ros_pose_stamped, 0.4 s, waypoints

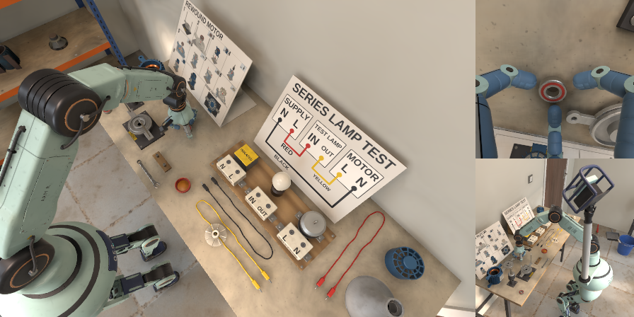R 473 279 11, 0 -1 -100, 9 100 -1, 46, tips 0 -31 133, 27 15 132, -27 15 132. Base. Camera 387 -289 865, 21 37 -90, 87 -50 0
pose: {position: {x: 0.4735, y: 0.2787, z: 0.0110}, orientation: {x: 0.043, y: 0.999, z: -0.006, w: 0.001}}
gripper: {position: 0.0460}
thumb: {thumb_x: 0.0000, thumb_y: -0.0311, thumb_z: 0.1327}
index: {index_x: 0.0268, index_y: 0.0154, index_z: 0.1324}
middle: {middle_x: -0.0268, middle_y: 0.0155, middle_z: 0.1324}
base: {forward: 0.0000, left: 0.0000, turn_left: 0.000}

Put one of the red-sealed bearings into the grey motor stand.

pose: {position: {x: 0.4781, y: 0.2777, z: 0.0085}, orientation: {x: 0.043, y: 0.999, z: -0.005, w: 0.001}}
thumb: {thumb_x: 0.0000, thumb_y: -0.0309, thumb_z: 0.1326}
index: {index_x: 0.0270, index_y: 0.0156, index_z: 0.1320}
middle: {middle_x: -0.0270, middle_y: 0.0156, middle_z: 0.1320}
